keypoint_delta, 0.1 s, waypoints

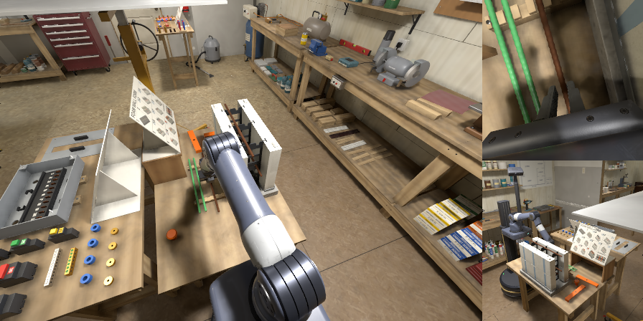R -175 867 657, -10 95 30, 95 0 32, 20. Base. Head -20 47. Camera 920, 0 73 68, 100 0 0

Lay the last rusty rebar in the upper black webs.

R498522507500500499500500499 B500501500
